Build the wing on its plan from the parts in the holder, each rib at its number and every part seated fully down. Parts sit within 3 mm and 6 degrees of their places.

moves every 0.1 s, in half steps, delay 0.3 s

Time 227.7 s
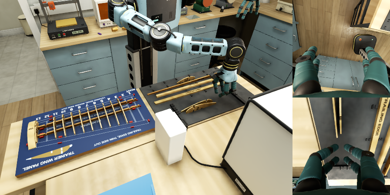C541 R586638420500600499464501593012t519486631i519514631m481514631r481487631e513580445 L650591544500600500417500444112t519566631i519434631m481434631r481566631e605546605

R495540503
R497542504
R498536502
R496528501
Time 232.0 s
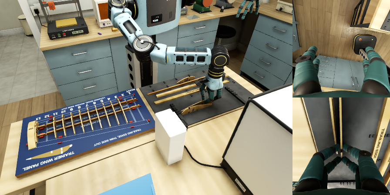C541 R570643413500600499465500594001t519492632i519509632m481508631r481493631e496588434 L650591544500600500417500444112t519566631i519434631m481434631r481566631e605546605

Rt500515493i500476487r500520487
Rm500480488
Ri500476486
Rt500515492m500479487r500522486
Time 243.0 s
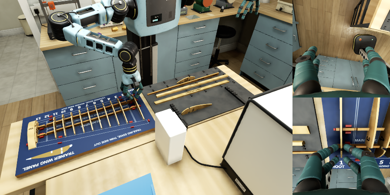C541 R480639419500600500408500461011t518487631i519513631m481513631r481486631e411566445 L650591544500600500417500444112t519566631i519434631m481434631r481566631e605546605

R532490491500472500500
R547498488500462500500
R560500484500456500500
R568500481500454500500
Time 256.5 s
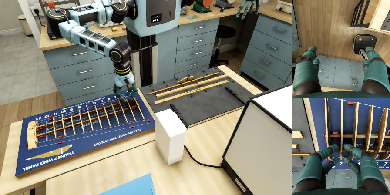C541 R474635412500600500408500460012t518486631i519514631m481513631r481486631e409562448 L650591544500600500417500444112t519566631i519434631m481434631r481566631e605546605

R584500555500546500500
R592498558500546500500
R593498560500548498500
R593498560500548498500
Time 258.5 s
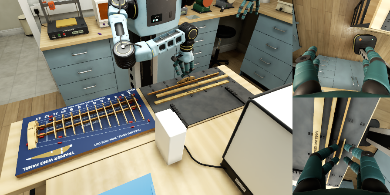C541 R547634456500600500440500580012t518486631i519514631m481513631r481486631e477591428 L650591544500600500417500444112t519566631i519434631m481434631r481566631e605546605

R516526513500512498500
R507524507
R502518502
hold
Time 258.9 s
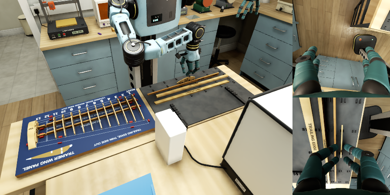C541 R554636461500600500458500591012t518486631i519514631m481513631r481486631e485590430 L650591544500600500417500444112t519566631i519434631m481434631r481566631e605546605

hold
R498500502
hold
hold
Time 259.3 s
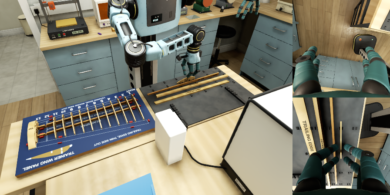C541 R556640462500600500460500592012t518486631i519514631m481513631r481486631e486592431 L650591544500600500417500444112t519566631i519434631m481434631r481566631e605546605

hold
R498506500
R498512500
R496520499
R496524499
R496522499
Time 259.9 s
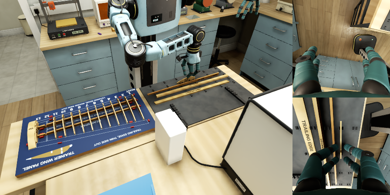C541 R556641462500600500460500592012t518486631i519514631m481513631r481486631e486592431 L650591544500600500417500444112t519566631i519434631m481434631r481566631e605546605

R498518502
hold
hold
hold
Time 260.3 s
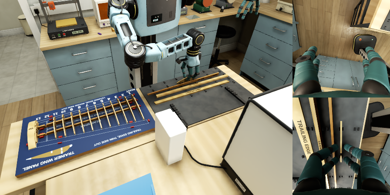C541 R556645462500600500460500592012t518486631i519514631m481513631r481486631e485594432 L650591544500600500417500444112t519566631i519434631m481434631r481566631e605546605

hold
hold
hold
R496498499
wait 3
R498500500t500505500i500494500m500496501r500504501
hold
Rt500506500i500494500m500496500r500505500
Rt500506500i500494500m500494500r500506500
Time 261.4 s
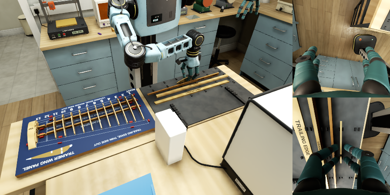C541 R555645462500600500460500592012t518486631i519514631m481513631r481486631e485594432 L650591544500600500417500444112t519566631i519434631m481434631r481566631e605546605

Rt500501500i500499500m500494500r500506500
Rt500504498i500492496m500493497r500507497
Rt500509495i500484492m500487493r500513493
Rt500513493i500479489m500481489r500519489
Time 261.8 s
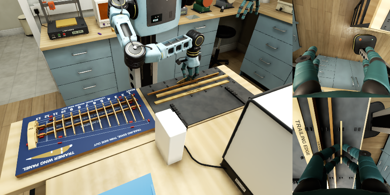C541 R556645462500600500460500592001t518492632i519509632m481509631r481491631e485594432 L650591544500600500417500444112t519566631i519434631m481434631r481566631e605546605

R496498499
R496492499
R498482500
R498470502
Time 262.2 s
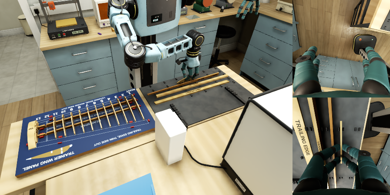C541 R556645462500600500460500592000t518493631i519508631m481507631r481493631e485594432 L650591544500600500417500444112t519566631i519434631m481434631r481566631e605546605

R494460501
R479452492500494500500
R459448481500486500500
R435450467500476500500
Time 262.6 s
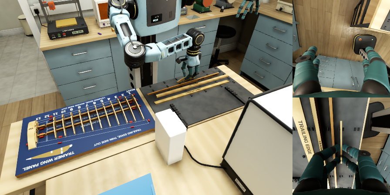C541 R555642462500600500460500592000t518493631i519507631m481507631r481493631e485592431 L650591544500600500417500444112t519566631i519434631m481434631r481566631e605546605

R412458457500470500500
R395472448500468502500
R384486444500468502500
R378496441500468502500
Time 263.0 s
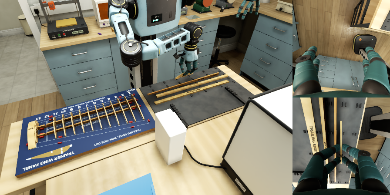C541 R550635459501600500454500589000t518493631i519507631m481507631r481493631e480589428 L650591544499600500417500444112t519566631i519434631m481434631r481566631e605546605

R376500441500468502500
R376500441500468502500
R376500441500466502500
R376500441500466502500
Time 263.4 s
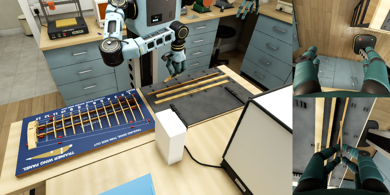C541 R532631450501600500438501579000t518493631i519507631m481507631r481493631e460585424 L650591544499600500417500444112t519566631i519434631m481434631r481566631e605546605

R376500441500468502500
R376500441500468502500
R376500441500468502500
R377500439500468502500
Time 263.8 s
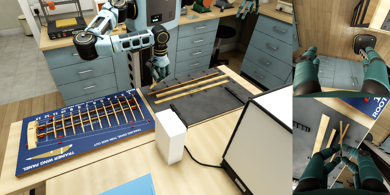C541 R511631439501600500424501565000t518493631i519507631m481507631r481493631e435579429 L650591544499600500417500444112t519566631i519434631m481434631r481566631e605546605

R378500441500468502500
R378500441500468500500
R378498441498466500500
R378498441498466500500
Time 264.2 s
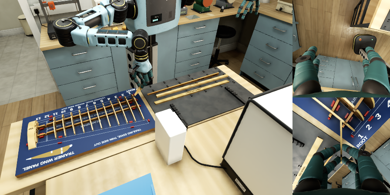C541 R488631428500600500412500548000t518493631i519507631m481507631r481493631e411566445 L650591544500600500417500444112t519566631i519434631m481434631r481566631e605546605

R378498441498466502500e469466562
R378500441500468502500
R378498441500468502500
R378498441500468502500
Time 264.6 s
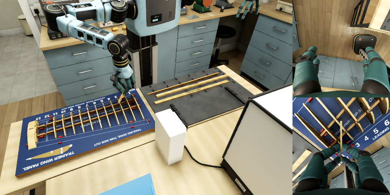C541 R470631418501600500405501532000t518493631i519507631m481507631r481493631e404558455 L650591544500600500417500444112t519566631i519434631m481434631r481566631e605546605

R378500441498468502500
R380500441498466502500
R380500441498466500500e497502508
R380498441498466500500e498512500
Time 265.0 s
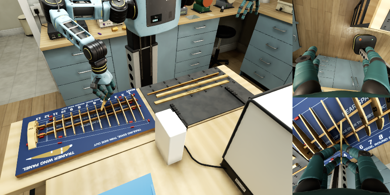C541 R449631408500600501401500514000t518493631i519507631m481507631r481493631e401554463 L650591544500600500417500444112t519566631i519434631m481434631r481566631e605546605

R380498441500468502500e502514490
R380500441500468502500
R382500442498468502500
R390500445498466502500
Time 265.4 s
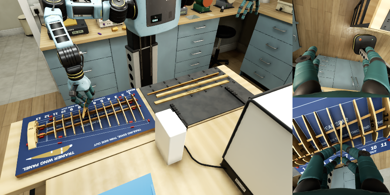C541 R428631398501600500400501494000t518493631i519507631m481507631r481493631e400553465 L650591544500600500417500444112t519566631i519434631m481434631r481566631e605546605

R397500448498468502500
R412500457500472502500
R425502463500478502500
R444508470
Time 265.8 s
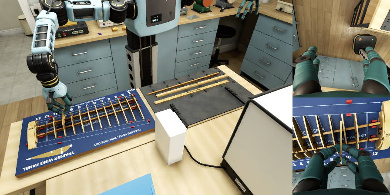C541 R405631386501600500404501473000t518493631i519507631m481507631r481493631e402557459 L650591544500600500417500444112t519566631i519434631m481434631r481566631e605546605

R457518477
R472524485498498502500
R481526491
R490520496
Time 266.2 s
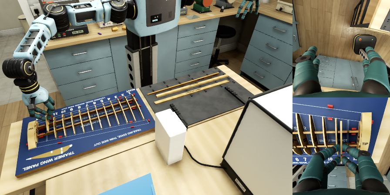C541 R394632380501600501407501462000t518493631i519507631m481507631r481493631e405560454 L650591544500600500417500444112t519566631i519434631m481434631r481566631e605546605

R496514499t500511495i500480489
hold
hold
R502500502
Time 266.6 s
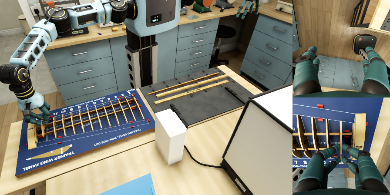C541 R390636378501600500408501461000t518493631i519507631m481507631r481493631e407563450 L650591544500600500417500444112t519566631i519434631m481434631r481566631e605546605

hold
hold
hold
hold
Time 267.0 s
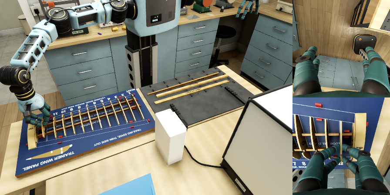C541 R390637378500600500408500462000t518493631i519507631m481507631r481493631e407563450 L650591544500600500417500444112t519566631i519434631m481434631r481566631e605546605

hold
R502498502
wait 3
R502500502
R504506503502500500500
R504510503
R502512502
R500512502
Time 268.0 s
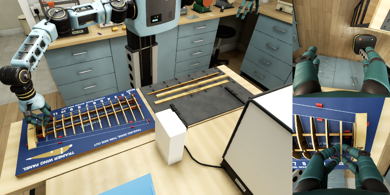C541 R390637378500600500408500462000t518493631i519507631m481507631r481493631e407563450 L650591544500600500417500444112t519566631i519434631m481434631r481566631e605546605

R500512502
R500512502
R500512502
R500512502
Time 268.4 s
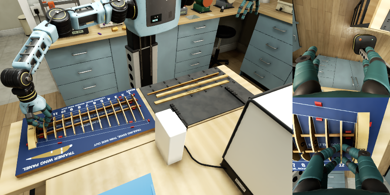C541 R390639378500600501408500462000t518493631i519507631m481507631r481493631e407563450 L650591544500600500417500444112t519566631i519434631m481434631r481566631e605546605

R500512502
R500510502
hold
hold
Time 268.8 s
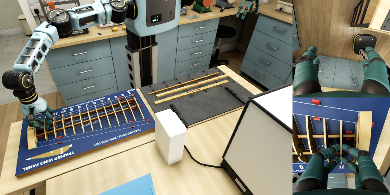C541 R390641378500600501408500462000t518493631i519507631m481507631r481493631e408564449 L650591544500600500417500444112t519566631i519434631m481434631r481566631e605546605

R500504502
hold
hold
R498500500
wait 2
R500500502
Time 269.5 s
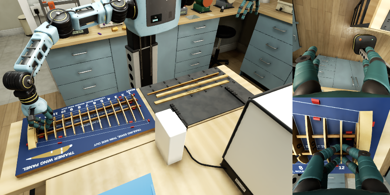C541 R390642378500600501408500462000t518493631i519507631m481507631r481493631e408564449 L650591544500600500417500444112t519566631i519434631m481434631r481566631e605546605

hold
hold
hold
hold
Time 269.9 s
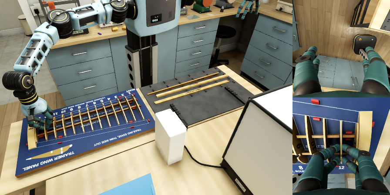C541 R390642378500600501408500462000t518493631i519507631m481507631r481493631e408564449 L650591544500600500417500444112t519566631i519434631m481434631r481566631e605546605

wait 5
Rt500506498i500489495m500490495r500510495
Rt500501500i500499500m500499500r500501500
Rt500498500i500502500m500502500r500498500
Rt500496500i500504500m500504500r500496500
Rt500496499i500504499m500504499r500496499
hold
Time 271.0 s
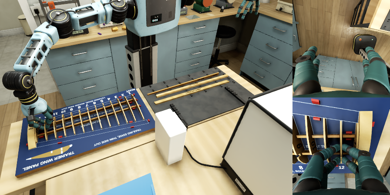C541 R390642378500600501408500462000t518492631i519508631m481508631r481492631e408564449 L650591544500600500417500444112t519566631i519434631m481434631r481566631e605546605

R500498502t500498500m500502500r500498500
hold
Ri500501500
Rm500501500
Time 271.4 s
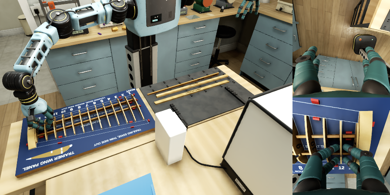C541 R390642378500600501408500462008t518488631i519512631m481512631r481488631e408564449 L650591544500600500417500444112t519566631i519434631m481434631r481566631e605546605

R500496502
R500494502
R500484502
R502472502
R502470502
R500478502
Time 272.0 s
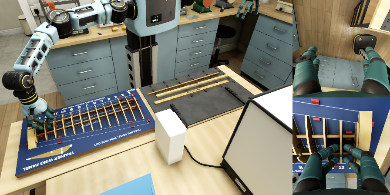C541 R390642378500600501408500462010t518487631i519513631m481513631r481487631e408564449 L650591544500600500417500444112t519566631i519434631m481434631r481566631e605546605

hold
hold
hold
R500488502t500495500i500505500m500504500r500495500
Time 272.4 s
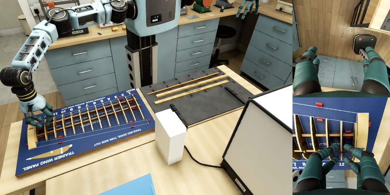C541 R390637378500600501408500462010t518487631i519513631m481513631r481487631e407563450 L650591544500600500417500444112t519566631i519434631m481434631r481566631e605546605

R503478505500498500500
R518478511500492500500
R541486519500486500500m500502500
R568494530500478500500
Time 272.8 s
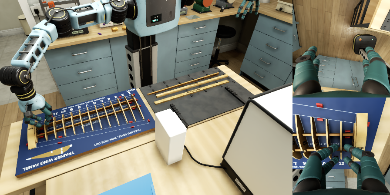C541 R390636378500600501408500462014t519485631i519515631m481515631r481485631e407563450 L650591544500600500417500444112t519566631i519434631m481434631r481566631e605546605

R591498540500474500500
R609500549500470500500
R621500553500470498500
R626498556500468498500
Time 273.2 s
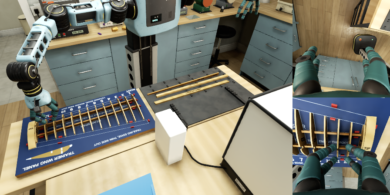C541 R398634381499600501412500453020t519482631i519518631m481517631r481482631e405560454 L650591544500600500417500444112t519566631i519434631m481434631r481566631e605546605

R628498556500470498500e493490517
R628500556500470498500e497498508
R629500554500470498500e500506498
R629500554502468498500
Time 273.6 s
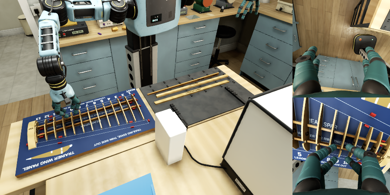C541 R421634391499600500423499436020t519482631i519518631m481518631r481482631e402555461 L650591544500600500417500444112t519566631i519434631m481434631r481566631e605546605

R629500554502468498500
R626498556502468498500
R628500556500470498500
R626500556500470498500
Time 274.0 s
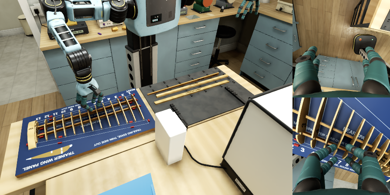C541 R440634399499600500434499425020t519482631i519518631m481518631r481482631e402555461 L650591544500600500417500444112t519566631i519434631m481434631r481566631e605546605

R627500554500470498500
R627500554500470498500
R627498554500470498500
R627498554502468498500
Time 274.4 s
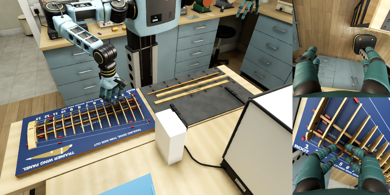C541 R462634408499600500449499414020t519482631i519518631m481518631r481482631e404558455 L650591544500600500417500444112t519566631i519434631m481434631r481566631e605546605

R627498554500468498500
R627500554500470498500
R624500556500470498500e595552433
R624498556500470498500
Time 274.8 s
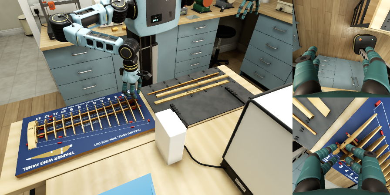C541 R484634417499600500466500406020t519482631i519518631m481518631r481482631e412566444 L650591544500600500417500444112t519566631i519434631m481434631r481566631e605546605

R624498556500470498500
R625498554500470498500
R625500554500470498500
R625500554500468498500
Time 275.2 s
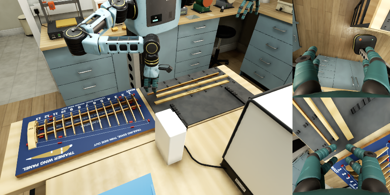C541 R506634426499600500483500401020t519482631i519518631m481518631r481482631e428576432 L650591544500600500417500444112t519566631i519434631m481434631r481566631e605546605

R624498556500468498500
R624498556500468498500
R624498556500470498500
R625500554500470498500
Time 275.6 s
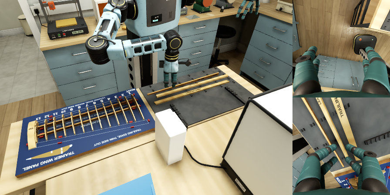C541 R531634436499600500504500400020t519482631i519518631m481518631r481482631e456584424 L650591544500600500417500444112t519566631i519434631m481434631r481566631e605546605

R623500553498470498500
R615500550498470498500
R606498546501470496500
R591498538501474496500
